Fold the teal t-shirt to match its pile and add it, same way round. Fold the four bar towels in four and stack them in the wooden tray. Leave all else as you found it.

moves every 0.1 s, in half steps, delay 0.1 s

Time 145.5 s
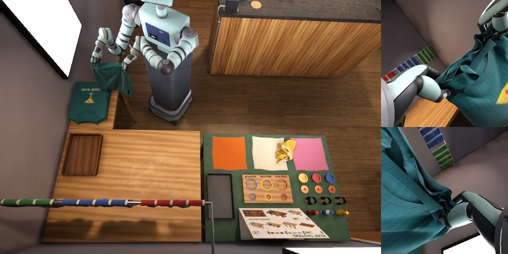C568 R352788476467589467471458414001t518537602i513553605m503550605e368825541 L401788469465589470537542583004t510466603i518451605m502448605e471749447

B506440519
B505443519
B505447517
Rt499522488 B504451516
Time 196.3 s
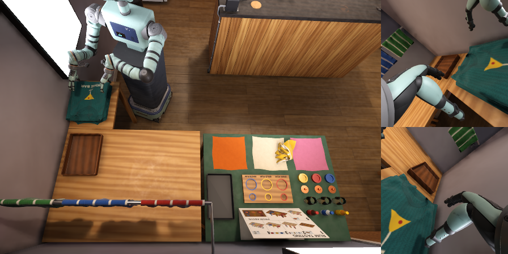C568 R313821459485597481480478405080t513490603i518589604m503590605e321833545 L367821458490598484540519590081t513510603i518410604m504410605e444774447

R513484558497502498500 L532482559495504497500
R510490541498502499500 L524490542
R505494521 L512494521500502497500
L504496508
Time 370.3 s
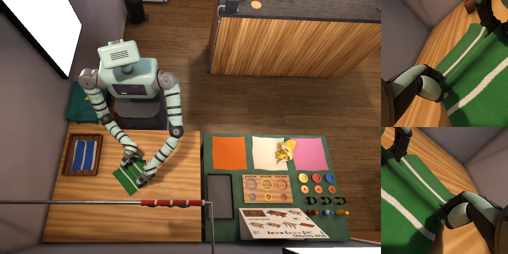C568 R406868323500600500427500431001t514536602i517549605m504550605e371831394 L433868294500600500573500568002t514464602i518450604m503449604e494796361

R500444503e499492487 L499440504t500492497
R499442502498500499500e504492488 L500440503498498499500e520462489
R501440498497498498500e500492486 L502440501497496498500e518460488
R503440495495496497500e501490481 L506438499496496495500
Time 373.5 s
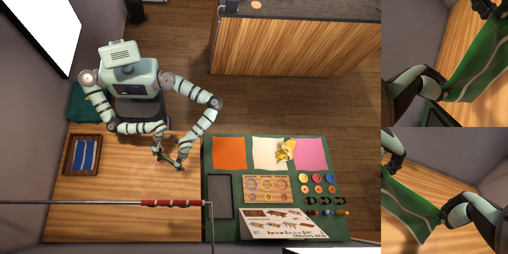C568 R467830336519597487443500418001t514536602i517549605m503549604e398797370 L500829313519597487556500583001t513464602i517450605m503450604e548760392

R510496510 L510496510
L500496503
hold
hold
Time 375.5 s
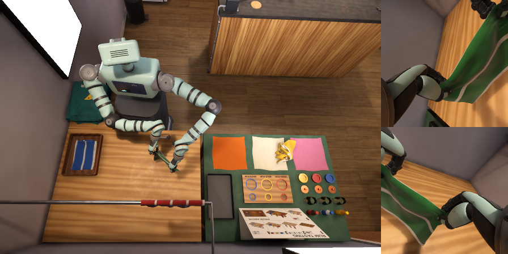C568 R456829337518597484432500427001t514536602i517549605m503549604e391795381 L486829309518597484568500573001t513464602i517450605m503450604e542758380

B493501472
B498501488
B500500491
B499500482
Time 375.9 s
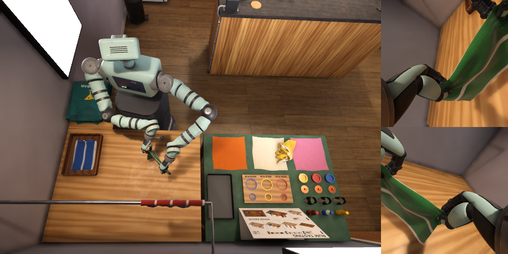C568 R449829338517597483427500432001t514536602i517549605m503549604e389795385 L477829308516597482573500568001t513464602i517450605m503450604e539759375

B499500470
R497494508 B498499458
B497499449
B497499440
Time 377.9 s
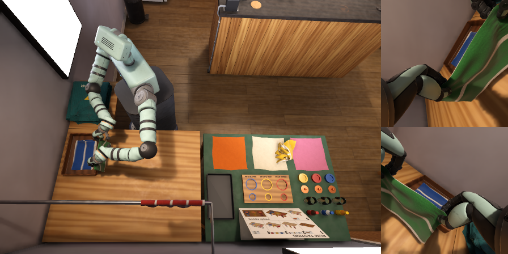C568 R368829355500597476400500501001t513536602i517549605m503549604e357795432 L368829315500597476600500499001t514464602i517450605m503451604e459759321

hold
hold
hold
hold
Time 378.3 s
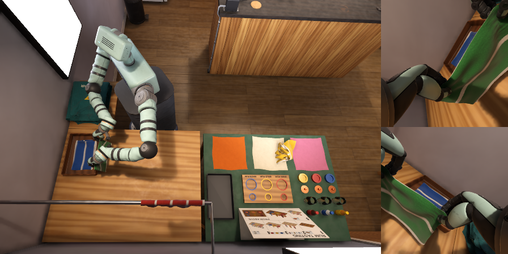C568 R368829355500597476400500501001t513536602i517549605m503549604e357795431 L368829315500597476600500499001t514464603i517450605m503451604e459759321

hold
hold
hold
hold
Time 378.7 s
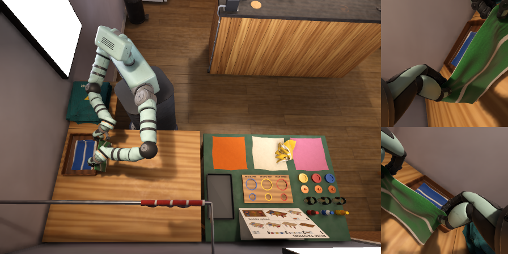C568 R368829355500597476400500501001t513536602i517549605m503549604e357795431 L368829315500597476600500499001t514464603i517450605m503451604e459759321

hold
hold
hold
hold
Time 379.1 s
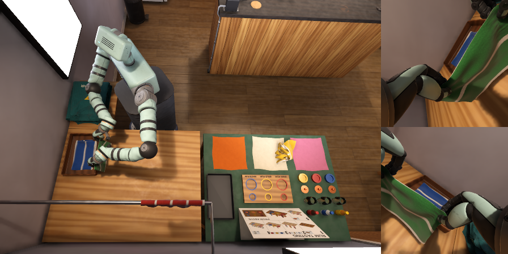C568 R368829355500597476400500501001t513536602i517549605m503549604e357795431 L368829315500597476600500499001t514464602i517450605m503451604e459759321

hold
hold
hold
hold
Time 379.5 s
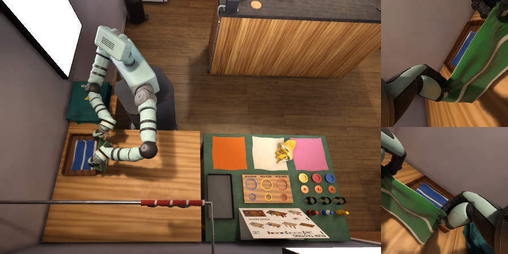C568 R368829355500597476400500501001t513536602i517549605m503549604e357795431 L368829315500597476600500499001t514464602i517450605m503451604e459759321

R507504505 L507504505
R511512505 L512512504
R511520505 L512518504
R509526504499498502500e501500498 L509526504500498500500
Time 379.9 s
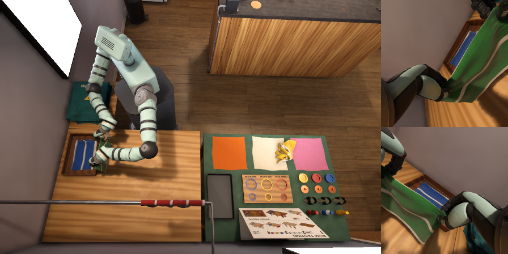C568 R369831355500597476400500501001t513536602i517549605m503549604e358795431 L369831315500597476600500499001t514464602i517450605m503451604e460759321

R500530503e492490497 L500530503
R490530503e488486499 L493530503
R484522506e486486500 L485524504
R479516505e484488501 L479516505
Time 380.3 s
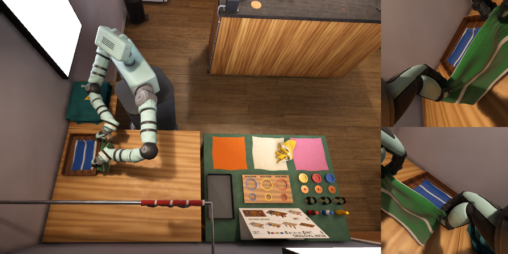C568 R370838355500597476400499500001t513536602i517549605m503549604e357794431 L370838315500597476600500500001t514464602i517450605m503451604e459763321

R477510505e482484502 L475510507
R473504508e477478501 L474506506
R470502511e473476503 L470504508
R465502512e472476505 L467504511
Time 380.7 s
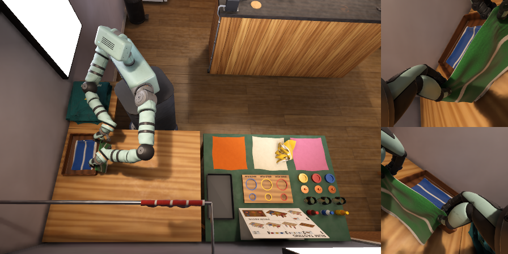C568 R364841356500597475400500500001t513536602i517549605m503549604e352791432 L364841315500597476600500500001t514464602i517450605m503451604e454767321

R462502512e473482508 L465502512
R464502513e476496513 L462500512497500500500
R465502512 L463502511
R465502512 L465502512
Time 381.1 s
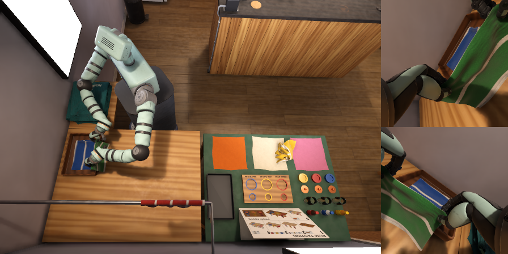C568 R356843358500597475400500500001t513536602i517549605m503549604e346788434 L356843317500597476600500500001t514464602i517450605m503451604e447770321

R465504512 L466502510
R466504510 L466502510
R466504510 L466504510
R467502511 L467504508
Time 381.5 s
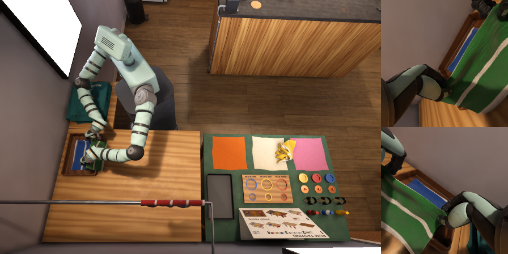C568 R348844360500597476400500500001t513536602i517549605m503549604e341788437 L348844319500597476600500500001t514464602i517450605m503451604e439773322

R467502511 L469504510
R466504510 L467502511
R466504510 L466502510
R467504508 L467504508
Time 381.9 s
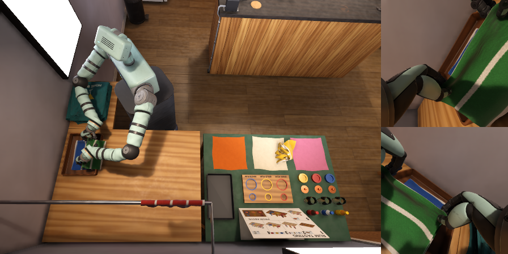C568 R339846361500597476400500500001t513536602i517549605m503549604e337788441 L340846321500597476600500500001t514464602i517450605m503451604e430776324

R469506510 L468506507
R469506510 L468506507
R470506508 L471506506
R469508505 L471508506
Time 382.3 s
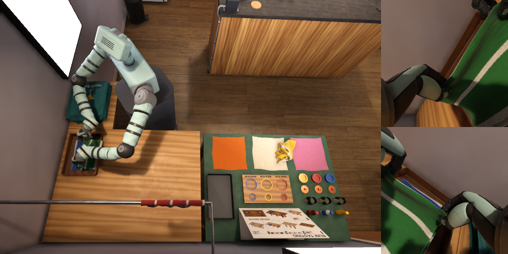C568 R333848362500597476400500500001t513536602i517549605m503549604e335789443 L333848322500597476600500500001t514464602i517450605m503451604e425778326

R469512505500500497500 L471510506
R472514505 L472514505500500500500
R474516506 L473518503500500497500
R474518506 L473518503
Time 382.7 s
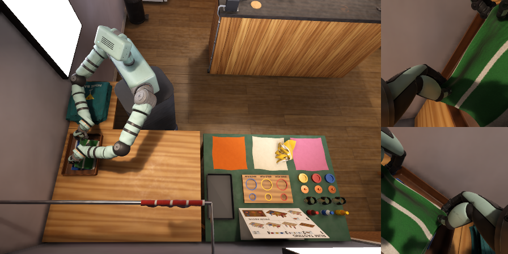C568 R326852363501597476400501500001t513536602i517549605m503549604e334790445 L326852322501597476600499500001t514464602i517450605m503451604e416782331

R475520504500500497500 L475518504498500499500
R475520504 L475520504
R475520504500500497500 L476520503498500499500
R476520503 L476518503500500497500
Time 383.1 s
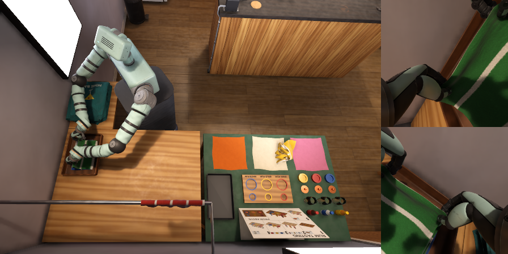C568 R321856363503597476400503500001t513536602i517549605m503549604e334791445 L320856323502597476600498500001t514464602i517450605m503451604e411785335

R476520503 L476518503
R478520504500500497500 L476520503498500499500
R482516504 L483516503
R488510504 L490510503498500499500
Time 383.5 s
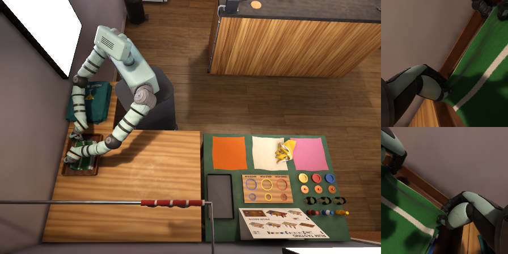C568 R315862363505597476400505500001t513536602i517549605m503549604e336793445 L315862323504597476600496500001t514464603i517450605m503451604e403789342

R495504504 L496504502
hold
hold
hold
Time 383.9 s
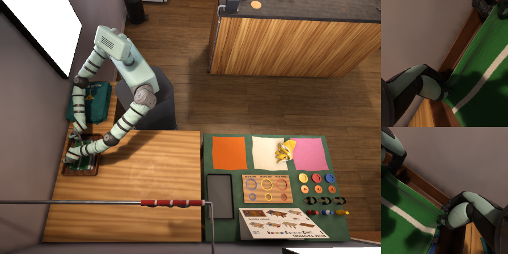C568 R313864363505597476400505500001t513536602i517549605m503549604e336794445 L313864323505597475600495500001t514464603i517450605m503451604e400790346

R500496503t501513495i500490496m500495498 L502494504t501487495i500511496m500504499
R498496503t502516493i500487495m500494498 L499494504t501485493i500513495m500505498
R498494503t501512495i499490496m500496498 Lt500490496i500510497m500504499
R498494503t501509496i499492497m501496498 L499496504501500498500t499501500i500503499m501500500
R498496503t500505498i499494498m501498499 L498496503t499509502i501498500m500497501
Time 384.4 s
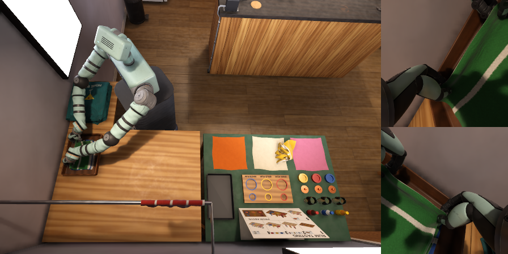C568 R313864363505597476400505500001t513536602i518549605m503550605e336794445 L313864323505597476600495500001t514464603i517450605m503451605e399790347

R498496503t500496501i500499500m500501500 Lt499510502
R498496503t499489502i500505501m500504501 L500494503t499511501i501495500m500495500
R498496503i500505501m500503501 L499494504t499505500i500498500m500498500
R498496503t500489501i500507500m500506500 L499494504t500505500i500496500m500496500
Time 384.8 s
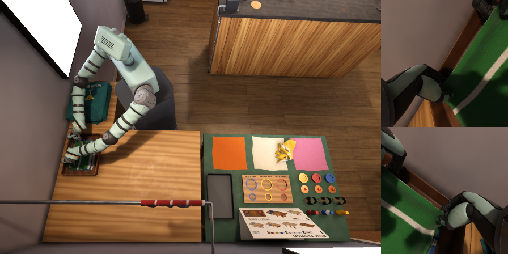C568 R312864363505597476400505500009t513530604i518551605m504552605e336794445 L312864322506597476600494500015t513475604i518447605m503447605e398791348

R498496503t500496501i500502500m500502500 L499494504t500502500
R498496503t500495500i500505500m500505500 L499496504t500504500i500495500m500496500
R499496502 L500496503m500497500
Rt500497500
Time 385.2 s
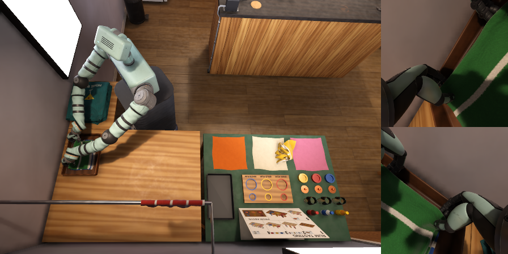C568 R311864363505597476400505500020t513523605i518556605m504556605e336794445 L311864323506597476600494500022t513478604i518444605m503443605e397791349

hold
hold
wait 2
L504494505
hold
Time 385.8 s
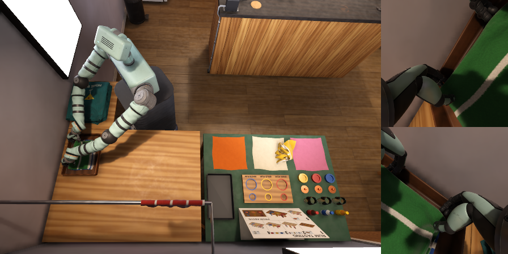C568 R311864363505597476400505500026t513520604i518559605m504559605e336794444 L311864322506597476600494500026t512480604i518441605m503441605e397791350

L504494505
hold
L504494505
hold
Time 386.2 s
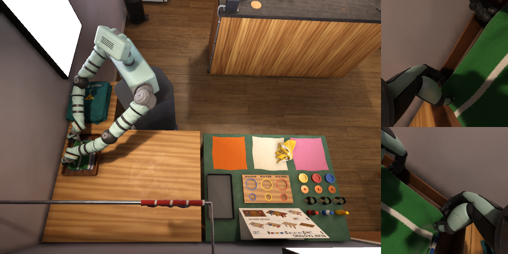C568 R311864363505597476400505500026t513520604i518559605m504559605e336794444 L311863323506597476600494500026t512480604i518441605m503441605e397791349

R499494504 L502494504499500502500
R493490503e498492496 L498490503
R489486502499500504500e496488495 L492484504499500504500
R490478503500500507500 L492476504500500507500
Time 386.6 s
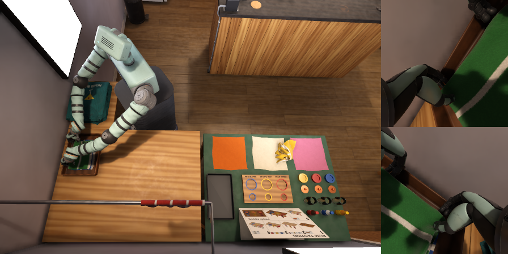C568 R310863363504597476400505500026t513520604i518559605m504559605e336793444 L310863323505597476600495500026t512480604i518441605m503441605e397791349

R495468504500500510500t500499500i500501500m500501500 L495468504500500510500t500501500i500499500m500499500
R499462504500500510500 L500462503502500511500
R502462504500500510500 L508460503502500511500e519476467
R508462503501502508500t500499500 L512460504501500508500t500501500e520474468
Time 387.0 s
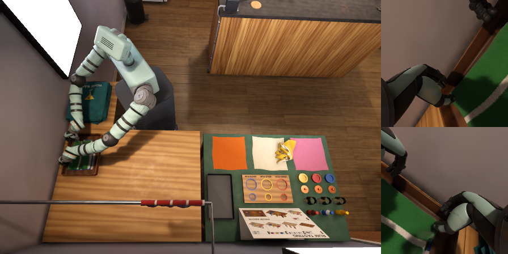C568 R308856363498597476400497499027t512520604i518559605m504559605e333790445 L308856323497597476600503500027t512480604i518441605m503441605e400788345

R512462504504502505500i500501500m500501500 L515460503502500504500t500501500i500499500m500499500
R516462502502500504500 L517462504503500502500
R519464501502500504500t500499500i500501500m500501500 L519464504502500504500t500502500m500499500
R520466502503500502500 L522466503502500504500
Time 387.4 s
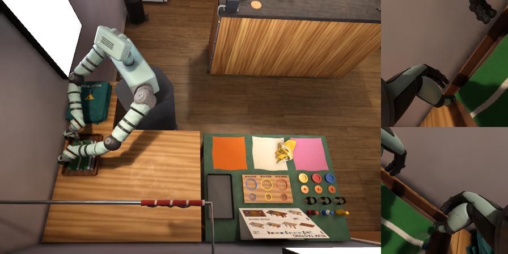C568 R311849363493597477400493500029t512519604i518560605m504560605e332787445 L311848323494597478600507500029t512481604i518440605m503440605e405782338

R520468502502500504500t500498500i500501500m500502500 L522468503504500505500t500502500i500498500m500498500
R522470503502500504500i500501500 L522470503
R522472503503500502500t500497500i500502500m500502500 L524472505503500502500t501502500i500498500m500498500
R525472503503500502500 L525472503
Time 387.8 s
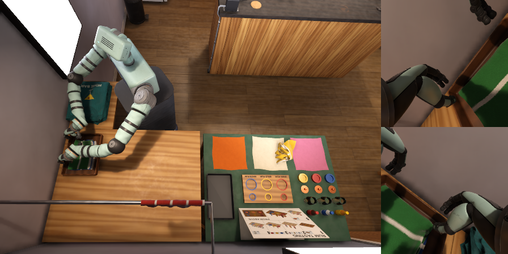C568 R315842363491597479400490500032t512517604i518561606m504562605e331785445 L316842323491597479600510500033t512483604i518438605m503438605e412779332

R528472502502500504500i500502500m500502500e504486491 L527472504502502501500t500502500i500498500m500498500
R529474504t501498500e504486491 L529474504502502504500
R532476503502500501500i500502500m500502500 L532476503t500502500i500498500m500498500
R532476503502500504500t500498500 L534478504502500501500t500502500
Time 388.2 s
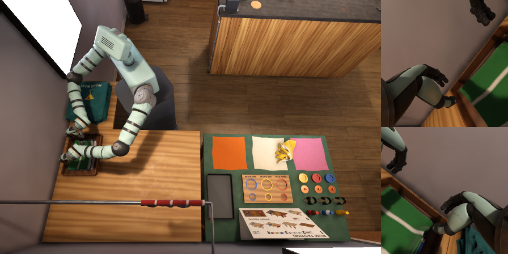C568 R321837363489598481401488500036t513515604i518564606m504564605e331782443 L322837323488597481599512500036t513485604i518436605m503436605e419775328

R532478503i500502500m500501500 L532478503503500502500t500502500
R528484502502500501500 L528482502
R519488504t500499500 L520488502
R510492503 L510492503500500500500
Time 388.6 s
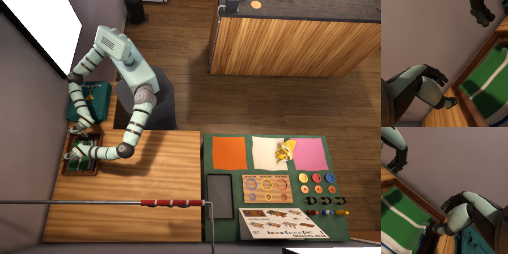C568 R328834363487598482401487499039t513514604i518565606m503565605e333781441 L328833323487598482599514500039t512487604i518435605m503435606e427773325

hold
hold
hold
hold
L500498503
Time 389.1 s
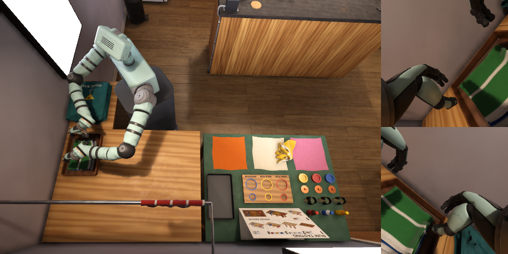C568 R328833363487598482401487499040t513513604i518566606m503565605e333781441 L328833323487598483599514500039t512487604i518435605m503435606e428772324

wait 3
B500500502
L500496503 B499502510
B497504521
B496506533
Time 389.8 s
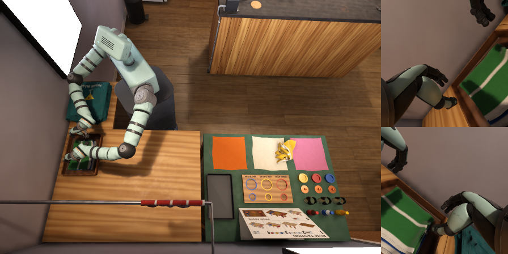C568 R329833362487598482401487498040t513513604i518566606m503565605e334781440 L330833322487598482599513501039t512487604i518435605m503435606e430773324

B495508543
B494509552
B493510560
B493511567
